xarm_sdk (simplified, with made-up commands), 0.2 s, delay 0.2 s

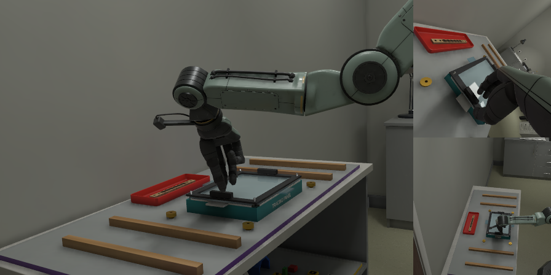R 657 -170 105, -17 1 -98, -9 -100 1, 34, tips 19 30 148, 31 82 150, 8 83 150, -13 49 79. Base. Camera 451 880 370, 22 -96 -15, -97 -22 -6
arm.set_servo_cartesian([657.3, -170.0, 104.6, 179.5, 10.1, -5.3])
arm.set_gripper_position(251)
arm.move_thumb(19.4, 29.5, 148.3)
arm.move_index(30.6, 82.5, 150.3)
arm.move_middle(8.3, 82.8, 149.7)
arm.move_ring(-13.4, 48.6, 79.4)
base.move(0.0, 0.0, 0.0)

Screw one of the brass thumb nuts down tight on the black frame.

arm.set_servo_cartesian([636.7, -144.5, 106.0, 196.9, 13.7, 20.8])
arm.move_thumb(19.3, 29.2, 148.4)
arm.move_index(30.0, 82.6, 150.4)
arm.move_middle(8.2, 83.6, 150.5)
arm.move_ring(-13.9, 48.6, 78.6)
base.move(0.0, -0.1, 0.0)
